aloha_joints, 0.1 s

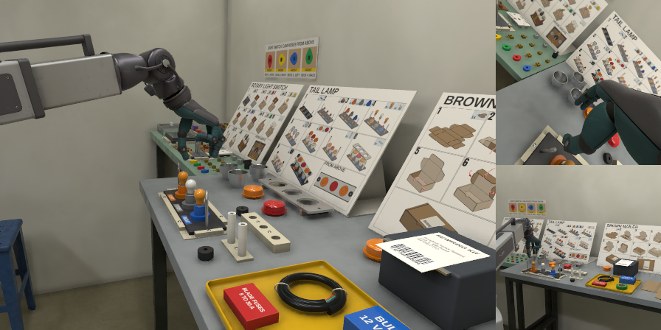R joints -38 101 124 -8 -64 12, 609 433 100, 0 0 -100, 89 45 0, 57, tips 15 11 122, 23 83 123, 6 83 123, -8 30 76, -18 32 67. Torso joints 510. Base. Camera 638 -459 282, 10 97 -23, 100 -9 3
[-0.667, 1.754, 0.124, -0.132, -1.117, 0.217, 0.61, 0.015, 0.011, 0.122, 0.023, 0.083, 0.123, 0.006, 0.083, 0.123, -0.008, 0.030, 0.076, -0.018, 0.032, 0.067, 0.510, 0.000, 0.000, 0.000]

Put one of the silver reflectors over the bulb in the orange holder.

[-0.675, 1.730, 0.168, -0.050, -1.074, 0.085, 0.71, 0.015, 0.008, 0.122, 0.024, 0.088, 0.123, 0.006, 0.088, 0.123, -0.008, 0.031, 0.078, -0.018, 0.032, 0.070, 0.510, 0.000, 0.000, 0.000]
